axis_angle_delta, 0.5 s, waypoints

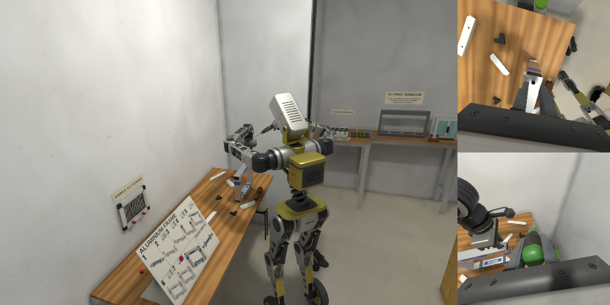R 552 -112 410, 67 47 -57, 64 -75 14, 28. L 532 52 248, -2 -1 -100, -70 -71 2, 21. Base. Camera -1148 864 1061, 86 -33 -39, -38 -92 -6

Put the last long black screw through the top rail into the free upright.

right position: 0.0 0.0 0.0; rotation: 0.49 -0.87 -0.07 0.1; gripper: 0.0
left position: -5.8 0.5 2.9; rotation: 0.00 -0.01 -1.00 16.1; gripper: 2.4
base: 0.0 0.0 0.0
